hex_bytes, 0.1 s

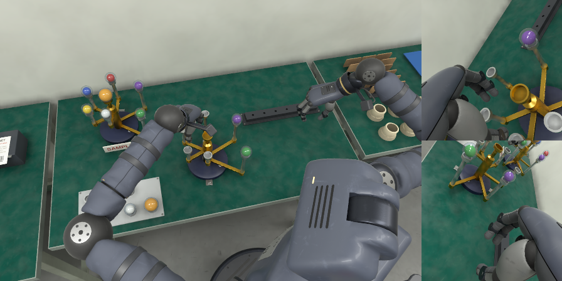R 339 805 600, 0 100 -1, -100 0 5, 37, tips 15 21 124, 24 73 125, 6 73 125, -10 41 66, -22 39 59. L -50 797 535, 0 100 1, -31 1 -95, 47, tips 15 -15 124, 24 -77 125, 6 -77 126, -10 -40 66, -22 -39 60. Base. Camera 1008, 1 85 53, 100 -1 0

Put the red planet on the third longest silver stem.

8008008008008008009CC80080080080080080080080080080080080080080080071C8E5863800800800820800800800800800800800800800800800800800800800800800800
